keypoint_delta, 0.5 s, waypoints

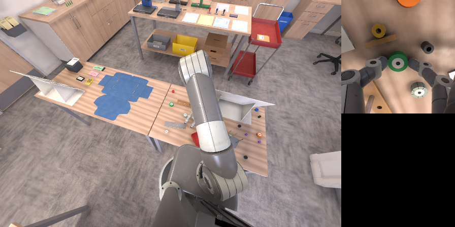R 227 899 471, 0 100 0, -63 0 -77, 38, tips 0 -32 176, 30 121 160, 0 29 178, -30 124 157. Base. Camera 1722, 0 88 48, 100 0 0

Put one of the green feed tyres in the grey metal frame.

R505482497487499484512499514t500515496i500489508m500480494r500486511 B500500500
